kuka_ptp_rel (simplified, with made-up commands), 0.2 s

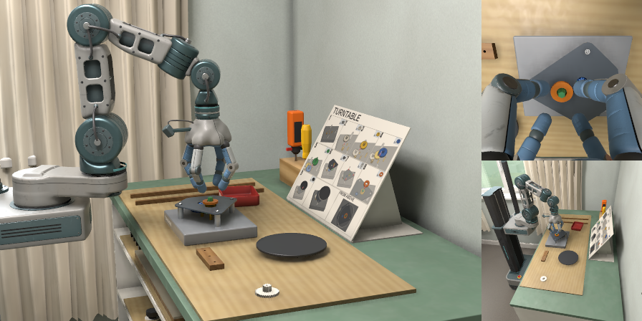R joints 30 -12 -10 132 0 58 -62, 445 -159 135, 0 0 -100, 71 70 0, 50, tips 0 -35 157, 35 0 158, 0 34 158, -34 0 157. Torso joints 581. Base. Camera -41 -1891 578, 30 93 -21, 95 -32 -2

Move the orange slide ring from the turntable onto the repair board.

PTP_REL {A1 -0.06, A2 0.02, A3 2.29, A4 1.97, A5 -0.01, A6 -4.28, A7 0.06}
GRIP(50.0)
